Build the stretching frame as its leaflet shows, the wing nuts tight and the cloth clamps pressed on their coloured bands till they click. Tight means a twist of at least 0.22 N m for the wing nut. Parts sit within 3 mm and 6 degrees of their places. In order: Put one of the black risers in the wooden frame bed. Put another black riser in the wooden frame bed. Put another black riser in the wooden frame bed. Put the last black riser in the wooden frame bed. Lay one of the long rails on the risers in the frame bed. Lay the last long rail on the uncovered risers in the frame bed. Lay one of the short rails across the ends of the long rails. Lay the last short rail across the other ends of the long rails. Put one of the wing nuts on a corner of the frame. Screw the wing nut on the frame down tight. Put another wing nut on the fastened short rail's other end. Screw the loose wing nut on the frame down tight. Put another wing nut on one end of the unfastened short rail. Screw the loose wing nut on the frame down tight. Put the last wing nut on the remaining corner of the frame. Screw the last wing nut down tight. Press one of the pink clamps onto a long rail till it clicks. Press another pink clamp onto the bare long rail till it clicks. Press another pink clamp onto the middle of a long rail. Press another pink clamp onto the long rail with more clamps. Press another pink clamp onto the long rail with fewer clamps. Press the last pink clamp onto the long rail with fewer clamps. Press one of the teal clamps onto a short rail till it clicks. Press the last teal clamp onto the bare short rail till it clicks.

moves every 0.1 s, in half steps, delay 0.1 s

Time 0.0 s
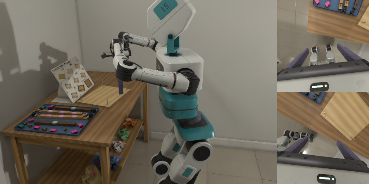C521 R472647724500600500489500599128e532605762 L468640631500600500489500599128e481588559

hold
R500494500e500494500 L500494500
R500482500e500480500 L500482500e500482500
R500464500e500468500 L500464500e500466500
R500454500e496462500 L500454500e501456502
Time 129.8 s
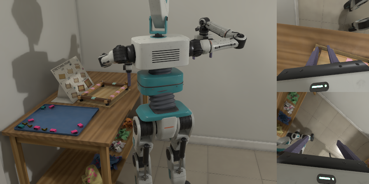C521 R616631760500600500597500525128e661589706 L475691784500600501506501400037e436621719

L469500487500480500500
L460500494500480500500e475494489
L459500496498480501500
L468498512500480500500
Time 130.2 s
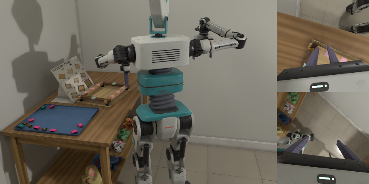C521 R616631760500600500597500525128e661588705 L467691782499600500520501402037e431620716

L479500528500480500500
L489498537500480500500
L500498540500480500500
L518500536503480501500
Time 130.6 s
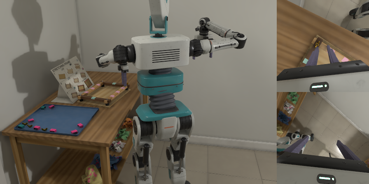C521 R616631760500600500597500525128e661588705 L465691789500600500535500406037e436619720

L536500526501480502500
L545500522500480500500
L546498519502480499500
L541500504502480499500
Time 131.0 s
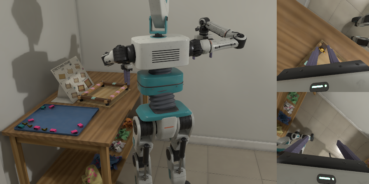C521 R616631760500600500597500525128e661589705 L473691794500600500549500413037e445618724

L536500487502482499500
L527500473500482500500
L516500465500480500500
L500502466500480500500
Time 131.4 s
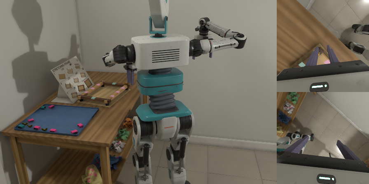C521 R616631760500600500597500525128e661589705 L479691789499600501561501421037e443621723

L482502470499480498500
L471500474497480499500
L467500475498480501500e465500484
L466500492500480500500
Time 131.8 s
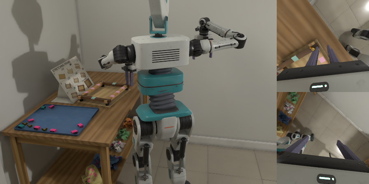C521 R616631760500600500597500525128e661589705 L474691783500600501572501431037e436623718

L468500510500480500500
L472500524498480501500
L477500533498480501500
L494500540500480500500
